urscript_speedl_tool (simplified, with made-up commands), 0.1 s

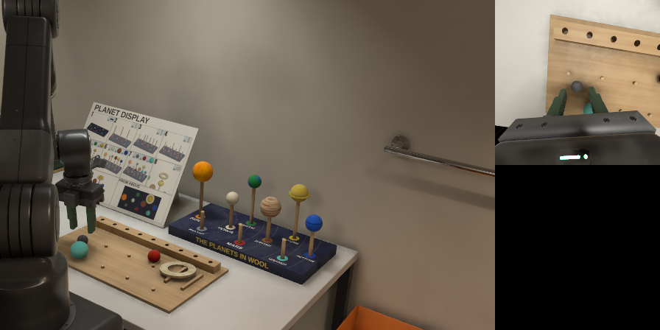R -375 670 1331, 3 100 8, 95 0 -32, 42. Base. Camera 731, 2 34 94, 100 -7 0

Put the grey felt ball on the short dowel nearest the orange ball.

speedl(in_tool([0.002, -0.012, 0.065, 0.00, 0.00, 0.00]), a=5)
rq_move(158)
set_base([0.000, 0.000, 0.00])
